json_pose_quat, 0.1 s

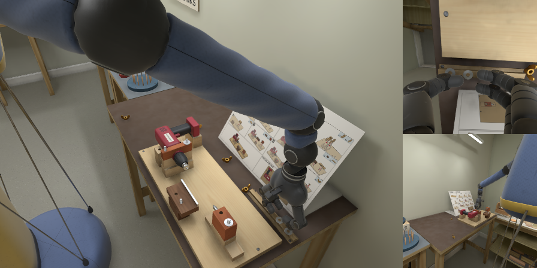R 711 -795 33, 0 2 -100, 6 100 2, 24, tips 0 -24 158, 15 23 160, -15 22 160. Base. Camera 244 -1098 749, 42 66 -63, 85 -53 0
{"arm": {"position": [0.711, -0.795, 0.033], "rotation": [0.001, 0.028, 1.000, 0.008], "gripper": 0.024, "thumb": [0.000, -0.024, 0.158], "index": [0.015, 0.023, 0.160], "middle": [-0.015, 0.022, 0.160]}, "base": [0.000, 0.000, 0.000]}

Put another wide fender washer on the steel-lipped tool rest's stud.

{"arm": {"position": [0.710, -0.798, 0.032], "rotation": [0.003, 0.029, 1.000, 0.001], "gripper": 0.023, "thumb": [0.000, -0.023, 0.157], "index": [0.015, 0.021, 0.159], "middle": [-0.015, 0.020, 0.159]}}
